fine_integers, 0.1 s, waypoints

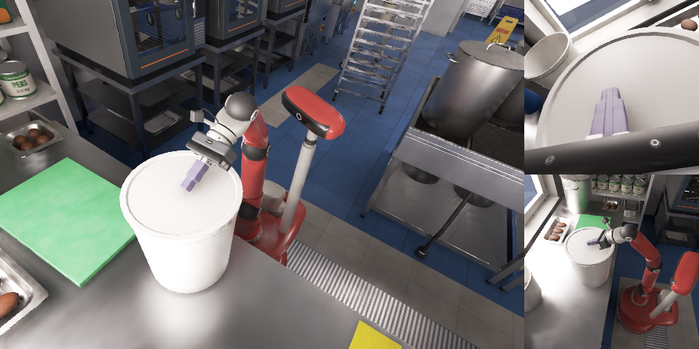R 473 59 325, 86 -2 -51, -12 -98 -17, 0. Camera 796 394 829, -64 -31 -70, -53 84 12
47254,5881,32486,-26391,2937,-15100,0

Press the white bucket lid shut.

40848,4843,35297,-24827,2596,-16585,43
